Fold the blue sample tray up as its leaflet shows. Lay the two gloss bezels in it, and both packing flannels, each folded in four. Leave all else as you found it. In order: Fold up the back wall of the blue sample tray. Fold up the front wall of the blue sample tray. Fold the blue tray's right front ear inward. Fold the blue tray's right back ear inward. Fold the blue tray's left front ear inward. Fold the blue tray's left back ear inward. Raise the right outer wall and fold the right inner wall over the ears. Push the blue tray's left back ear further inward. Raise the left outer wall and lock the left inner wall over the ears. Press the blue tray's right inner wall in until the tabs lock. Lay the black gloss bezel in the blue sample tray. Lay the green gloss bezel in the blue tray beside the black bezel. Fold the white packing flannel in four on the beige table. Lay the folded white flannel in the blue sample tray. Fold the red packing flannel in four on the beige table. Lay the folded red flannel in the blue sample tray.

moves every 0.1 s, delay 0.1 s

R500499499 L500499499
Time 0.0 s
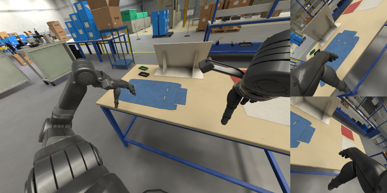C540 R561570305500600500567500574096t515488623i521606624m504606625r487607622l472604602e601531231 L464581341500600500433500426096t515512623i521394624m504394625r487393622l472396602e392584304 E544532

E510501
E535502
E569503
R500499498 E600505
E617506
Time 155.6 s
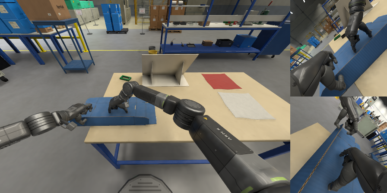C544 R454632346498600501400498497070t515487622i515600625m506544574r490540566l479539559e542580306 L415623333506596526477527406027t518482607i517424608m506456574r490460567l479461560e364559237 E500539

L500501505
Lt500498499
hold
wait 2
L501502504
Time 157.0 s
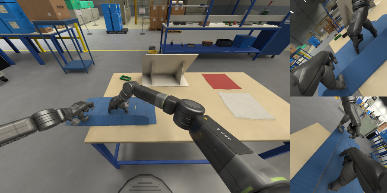C544 R453632346498600501400498497070t515487622i515600625m506544574r490540566l479539559e541580307 L414625338507596527479528406026t519481606i517424608m506456574r490460567l479461560e364560241 E500539

L500509508t498499500
R503520499i503491502 L500510508
L500500502
hold
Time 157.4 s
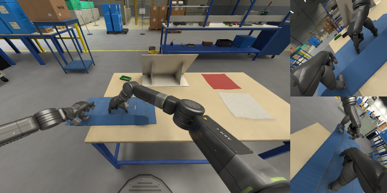C544 R453632347498600501400498497070t515487622i515600625m506544574r490540566l479539559e541580307 L414626340507596527478528406026t519482606i517424608m506456574r490460567l479461560e364561243 E500539

hold
hold
Lt498499500
hold
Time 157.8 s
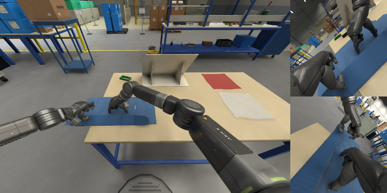C544 R453632347498600501400498497070t516487622i516600625m506544574r490540566l479539559e541580307 L414625338507596527479527406026t518482606i517424608m506456574r490460567l479461560e364560242 E500539

hold
Lt497499500
hold
hold
hold
Lt497499500
hold
hold
hold
Lt497499500
hold
hold
hold
Ri502491502 Lt497499500
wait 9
L500500497500501501500
L500497491
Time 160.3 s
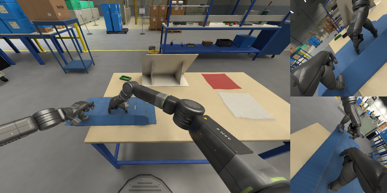C544 R453632347498600501400498497070t516487622i515601625m506544574r490540566l479539559e541580307 L415625338507596527479528406026t517482606i517424608m506456574r490460567l479461560e364560242 E500539

L500496485
L500496483
L500499481
L501501482t501501501
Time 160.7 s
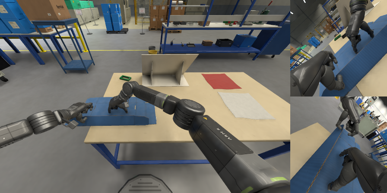C544 R453632346498600501400498497070t516487622i516600625m506544574r490540566l479539559e541580306 L415623333506596527478528407025t514481606i517424608m506456574r490460567l479461560e364559237 E500539

L501503483
Ri501491502 L501502485
L500492488t501500500
L500481493
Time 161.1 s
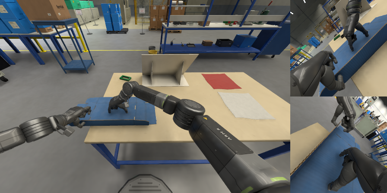C544 R453632346498600501400498497070t516487622i515600625m506544574r490540566l479539559e541580306 L415623326506596527478528407026t515481607i517424608m506456574r490460567l479461560e363558231 E500539

L500478508496499501500
L501483523492498501500
L500489538488496501500
Ri502491502 L499492545486495501500
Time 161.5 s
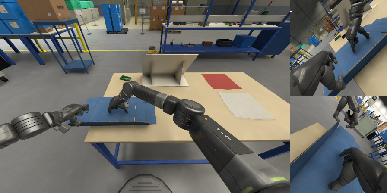C544 R453632347498600501400498497070t515487622i515600625m506544574r490540566l479539559e541580307 L415616327505597523479524405026t516481607i517425608m506456574r490460567l479461560e363557231 E500539

L499494549486495502500
Ri502491502 L499496550486495502500e516501559
L499499549486495502500
L498500550485494502500
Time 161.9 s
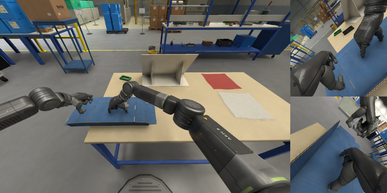C544 R453632346498600501400498497070t516487622i515600625m506544574r490540566l479539559e541580306 L414614343503600505484506401026t516481607i517425608m506456574r490460567l479461560e367559251 E500539

L499504549485494502500
L498506549486494502500
L498510547486495503500
L497513546486495503500
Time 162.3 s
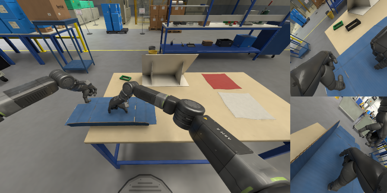C544 R453632346498600501400498497070t516487622i515600625m506544574r490540566l479539559e541580306 L413615361502599485492485401026t516481607i517425608m506456574r490460567l479461560e377559273 E500539

L498518541487495502500
L497523536488495502500
L497525526490495502500
L498524517492496502500
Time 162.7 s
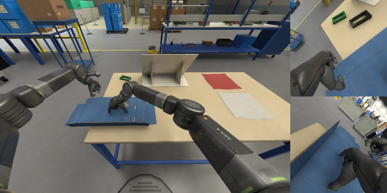C544 R453632346498600501400498497070t516487622i516600625m506544574r490540566l479539559e541580306 L412621376501595467498467405026t516481607i517425608m506456574r490460567l479461560e395562292 E500539

L498518508495497502500
L498510503
R503519498
hold
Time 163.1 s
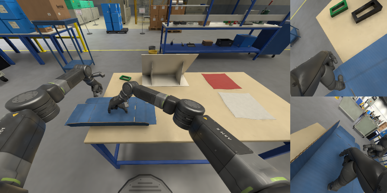C544 R453632346498600501400498497070t516487622i516600625m506544574r490540566l479539559e541579306 L412628380501591460502460409026t516481607i517425608m506456574r490460567l479461560e408565300 E500539

L500500501500500500500
L500500501
Ri501491502
hold
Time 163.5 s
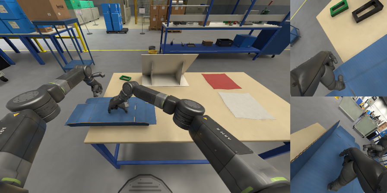C544 R453632346498600501400498497070t516487622i516600625m506544574r490540566l479539559e541580306 L411628380501592460502460409026t516481607i517425608m506456574r490460567l479461560e409565300 E500539

hold
hold
hold
hold
hold
Ri500491502
hold
hold
hold
hold
Rt502506501
hold
hold
hold
hold
hold
Rt501506501
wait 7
L500508500
L500517499
Ri501491502 L500523499
L499522499
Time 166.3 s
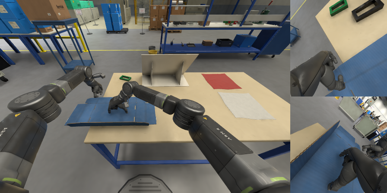C544 R453632346498600501400498496070t516487622i515600625m506544574r490540566l479539559e541580306 L411631380501592460502460409026t516481607i517425608m506456574r490460567l479461560e409566300 E500539

L499517498
L499512495
L500505492
L500502490e482496492
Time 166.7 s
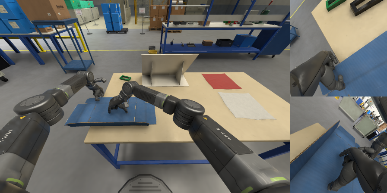C544 R453632346498600500400498497070t516487622i515600625m506544574r490540566l479539559e541580306 L411637379501592460502460409026t516481607i517425608m506456574r490460567l479461560e409570300 E500539

L500501489
L500501488
L500500490
L500498494
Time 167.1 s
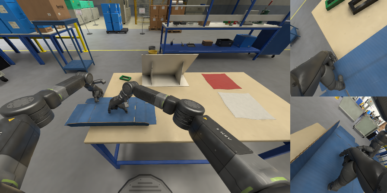C544 R453632346498600500400498497070t516487622i515600625m506544574r490540566l479539559e541580306 L411637375501592461502461408026t516481607i517425608m506456575r490460567l479461560e402568296 E500539

L500496497
L500493499m500501499
L500490499i500502499m500501499
L500487499i500503499
